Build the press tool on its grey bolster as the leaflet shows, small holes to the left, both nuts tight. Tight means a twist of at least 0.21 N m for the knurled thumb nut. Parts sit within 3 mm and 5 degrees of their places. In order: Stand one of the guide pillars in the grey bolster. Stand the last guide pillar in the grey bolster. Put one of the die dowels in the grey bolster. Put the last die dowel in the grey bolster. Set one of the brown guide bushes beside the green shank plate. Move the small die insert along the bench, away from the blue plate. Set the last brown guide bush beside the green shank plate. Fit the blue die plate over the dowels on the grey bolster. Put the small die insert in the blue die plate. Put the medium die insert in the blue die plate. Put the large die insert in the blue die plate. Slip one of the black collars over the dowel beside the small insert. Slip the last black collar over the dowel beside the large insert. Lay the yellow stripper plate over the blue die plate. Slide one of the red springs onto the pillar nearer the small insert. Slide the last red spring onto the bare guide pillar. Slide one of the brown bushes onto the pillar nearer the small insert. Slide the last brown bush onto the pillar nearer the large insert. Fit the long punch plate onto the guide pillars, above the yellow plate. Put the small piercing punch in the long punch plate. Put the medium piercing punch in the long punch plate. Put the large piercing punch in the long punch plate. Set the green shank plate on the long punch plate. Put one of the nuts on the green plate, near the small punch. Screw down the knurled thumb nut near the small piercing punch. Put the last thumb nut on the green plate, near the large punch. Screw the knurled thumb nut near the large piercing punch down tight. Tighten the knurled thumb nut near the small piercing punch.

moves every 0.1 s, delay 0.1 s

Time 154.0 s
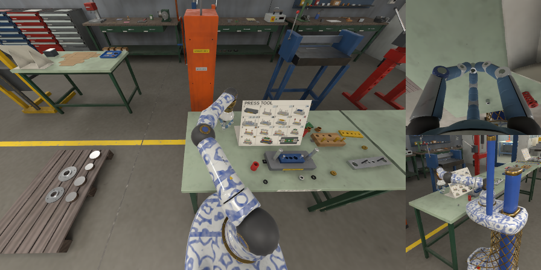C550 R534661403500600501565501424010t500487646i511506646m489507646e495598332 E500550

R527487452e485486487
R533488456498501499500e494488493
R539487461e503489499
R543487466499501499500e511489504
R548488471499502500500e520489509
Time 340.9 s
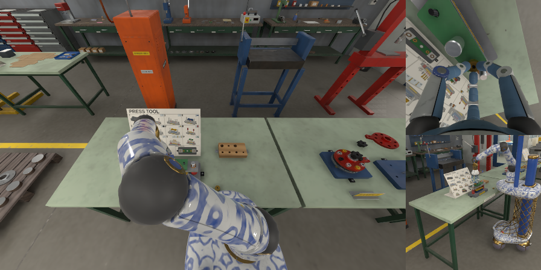C550 R446645331500600500415500447014t500485647i513507647m487508647e479548265 E500550

R500506500500492500500
R499506499500522500500
R500506500500546500500e487511490
R500506500500558499500e483515487
R500505500500561499500i499503501e483516487
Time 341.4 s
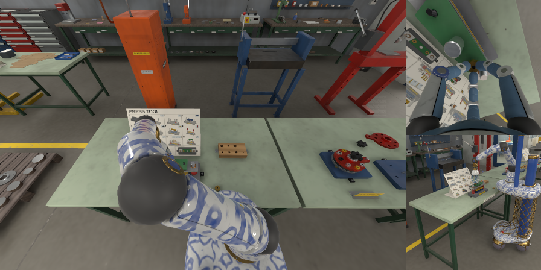C550 R445646332499600500406500467013t500485647i514506646m488507646e478548266 E500550

R500505500500561500500m499501501e483516488
R500505500500561500500e483517488
R500505500500561500500i499504502e483518489
R500505501500561500500i499505502m498500502e483520489
R500505501500561500500e484520490
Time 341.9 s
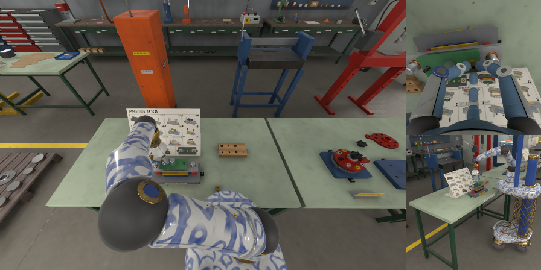C550 R445646332499600501427499568013t500485647i513505646m488507646e471555259 E500550

R500505501500561499500e484521491
R500505500499561500500i499506502e485521492
R500506500499561500500m498501502e486521493
R501506500500561500500e487521493
R500506500500560500500i500506502m497502502e487521494
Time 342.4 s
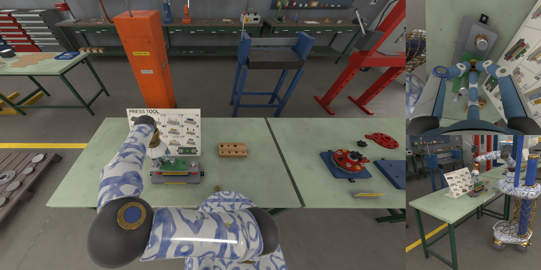C550 R445646332500600500526500596013t500485647i513506646m488507646e464565254 E500550

R500506500500561500500i500507502e488521495
R500506500499561500500i500507501e489521496
R500506500499560500500e490521497
R500506500500560500500i501507501e491520497
R500505500500561500500e492519497
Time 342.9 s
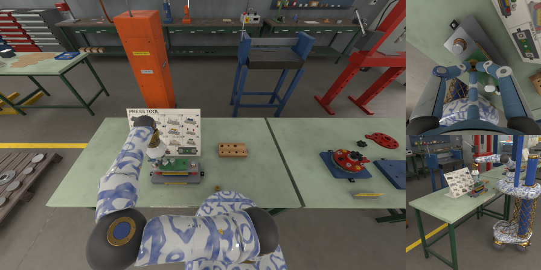C550 R445646332500600500598500522013t500485647i512508646m488507646e458574252 E500550

R500505500500561501500m496503502e492519498
R500505500500561501500i502505502e492520498
R500505500500556500500m495503502
R500505500500536500500i503504502
R500505499500515500500
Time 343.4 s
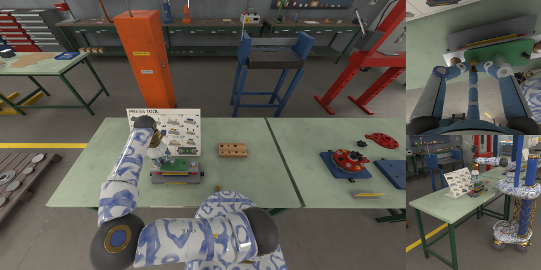C550 R446646332500600500570500428013t500485647i511509646m488507646e455582251 E500550

Ri504504503
Rm495503503
R499504500i505504503
R499501500
R499498499500497500500i506503503m495504503
R500497499500477500500
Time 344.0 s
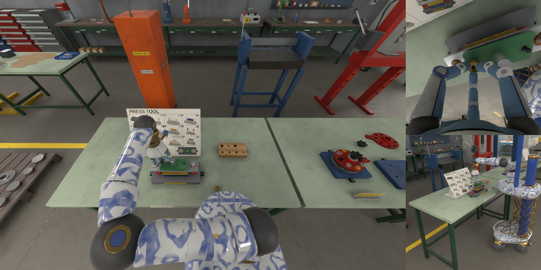C550 R446646332501600500566500424014t500485647i512509647m487508646e455583251 E500550

R500497499500455500500i502499501m498502502e504489500
R500498500500443500500i498497499m502498499
R500499500500440500500i497497498m504497498e506485501
R501500500500441500500
R500500500500441500500e508484503
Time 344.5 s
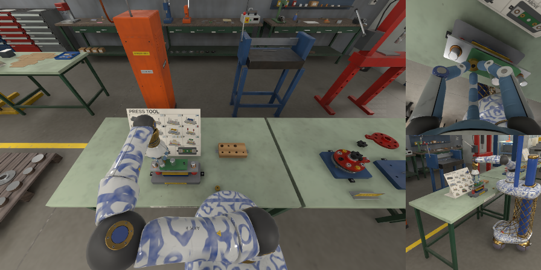C550 R446645331500600500600500501016t500485647i514509647m486508647e457577251 E500550

R500500500500441500500
R500499500500441500500i500499500e509483504
R501499500500441500500
R500500501500441500500e509483506
R500500500500441500500
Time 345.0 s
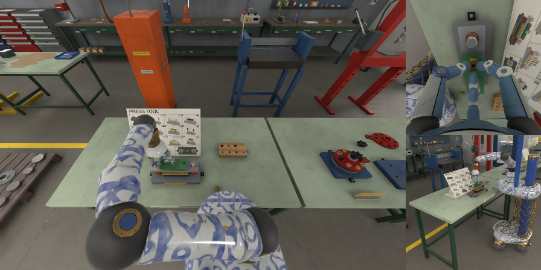C550 R446645331500600500555500583015t500485647i513508647m487508647e462567253 E500550

R500500500500441500500e511483507
R501500500500441500500
R500500500500441499500e512484509
R500500500500441499500
R500500500500441500500e513485510
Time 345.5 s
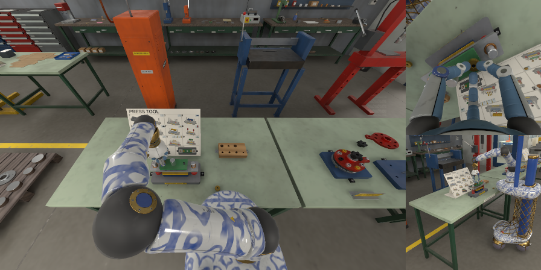C550 R446645331500600500443500582015t500485647i513507647m487508647e468558257 E500550

R501500500500441500500
R500500500500441500500e514487511
R500499500500441499500
R500499500500441499500e513488512
R500500500500441500500
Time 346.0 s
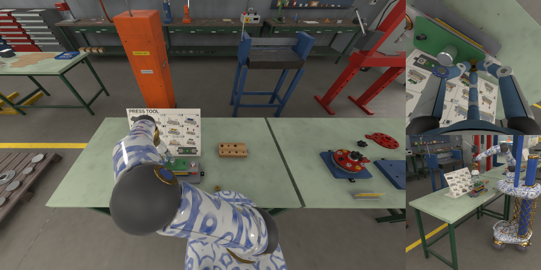C550 R446645331500600500400500499014t500485647i513507647m487508647e476550263 E500550

R501501500500445500500e512491512
R501503500500465500500
R500506500500491500500
R500506500500522500500
R500506500500546500500e486511490
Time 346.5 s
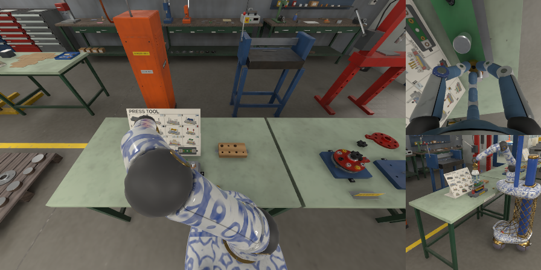C550 R445646332500600500424500435014t500485647i513506646m487507646e481546268 E500550

R500506500500558500500i500502501e482515487
R500506500500561499500e482516487
R500505501500561499500i499503501e483516488
R500505501500561500500i499504501e483517488
R500505500500561500500e483518488
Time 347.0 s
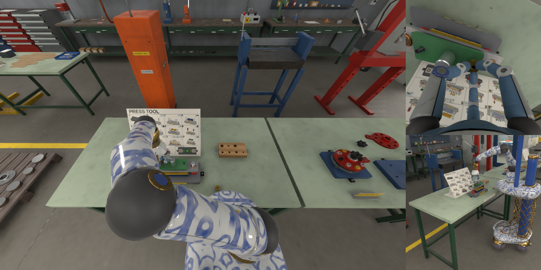C550 R445646332500600500405500532013t500485647i514505646m488507646e474552262 E500550

R500505500500561500500e483519489
R500505501500561500500i499505502e484520490
R500505501500560500500m499501502e484521491
R500505500500560500500e485521492
R500505500499561500500i499506502m498501502e486521493
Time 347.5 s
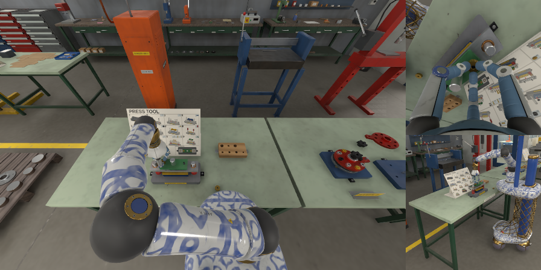C550 R445646332500600501484499599013t500485647i513506646m488507646e467561256 E500550

R500505500499561500500e486522494
R500506500500561500500e487522494
R500506500500561500500e488521495
R500506500500560500500i500506502m498502502e489521496
R500506500499561500500m497502502e490520497
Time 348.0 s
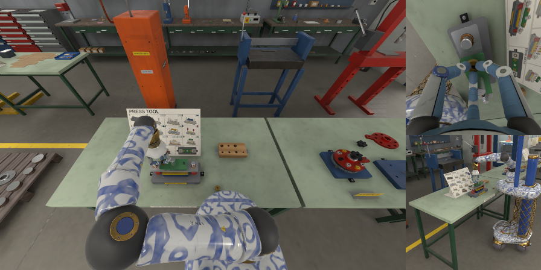C550 R445646332500600501573500569013t500485647i513506647m488507646e460570253 E500550

R500506500499561500500i500507502e491520497
R500506500500560500500e491520497
R500505499500561500500m497503502e492519497
R500506499500561501500i501507502e493518498
R500506500500557501500e494517498
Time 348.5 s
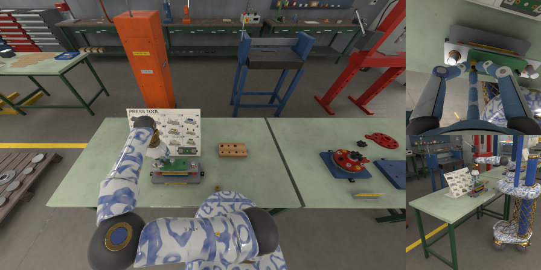C550 R446646332500600500591500458013t500485647i512507647m488507646e456579251 E500550

R500505499500537500500i502507502e496512499
hold
Rm497503502
Ri503508502
R500505499500501500500
R500501499m497504502
R500498499500497500500i504507502
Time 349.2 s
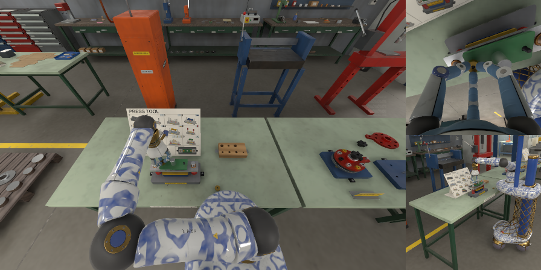C550 R446646332500600500565500424013t500485647i512508646m487507646e455583251 E500550

R499497499500477500500i504504501
R500497500500455500500i502501500e504488500
R500498500500443500500i500497499m501498499
R500499500500441500500i499494499e506485501
R500500500500441500500i498495499m502497499
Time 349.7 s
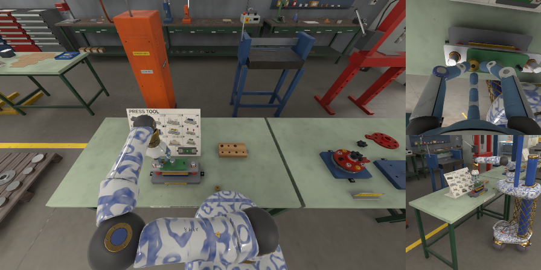C550 R446645331500600500595500469019t500485647i515513648m485510648e457578251 E500550

R500500500500441500500e508484503
R500500500500440500500i499498500
R501500500500440500500e509483504
R501500500500441500500
R500500500500441500500e510483506
